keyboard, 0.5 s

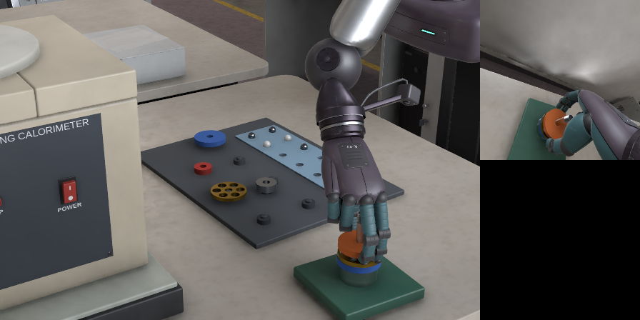R 159 551 912, 0 100 0, 18 0 -98, 62, tips 15 7 124, 24 84 125, 6 84 126, -10 42 56, -22 42 51. Base. Camera 631, 0 43 90, 100 1 0

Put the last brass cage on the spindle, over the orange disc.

> r21 w1 z4 thumb 0 2 0 middle 0 -1 0 ring 0 -1 4 little -1 0 3
